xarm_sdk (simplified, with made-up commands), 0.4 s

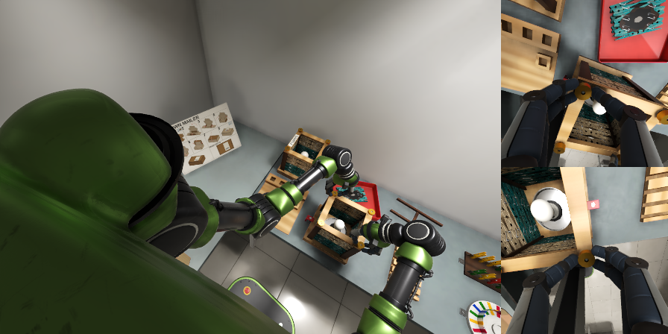R 507 -129 214, 0 0 -100, 8 -100 0, 19, tips 0 -17 146, 12 19 146, -12 18 147. L 641 42 214, 0 -1 -100, 39 -92 0, 18, tips 0 18 146, 12 -17 147, -12 -17 147. Base. Camera 89 47 993, 43 38 -82, 66 -76 0
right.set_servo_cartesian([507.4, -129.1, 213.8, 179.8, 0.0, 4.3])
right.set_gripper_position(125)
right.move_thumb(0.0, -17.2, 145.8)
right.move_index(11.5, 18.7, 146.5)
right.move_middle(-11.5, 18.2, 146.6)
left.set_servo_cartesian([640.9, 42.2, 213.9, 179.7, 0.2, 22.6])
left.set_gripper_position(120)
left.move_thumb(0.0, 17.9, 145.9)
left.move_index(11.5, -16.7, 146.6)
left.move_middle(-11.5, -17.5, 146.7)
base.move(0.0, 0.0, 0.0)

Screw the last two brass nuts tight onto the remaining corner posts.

right.set_servo_cartesian([507.5, -129.5, 213.5, 179.8, 0.0, 4.3])
right.set_gripper_position(0)
right.move_thumb(0.0, 13.8, 128.0)
right.move_index(11.5, -7.6, 135.3)
right.move_middle(-11.5, -7.4, 135.2)
left.set_servo_cartesian([640.9, 42.3, 213.6, 179.8, 0.2, 22.6])
left.set_gripper_position(0)
left.move_thumb(0.0, -11.2, 129.6)
left.move_index(11.5, 3.8, 136.7)
left.move_middle(-11.5, 4.6, 136.5)
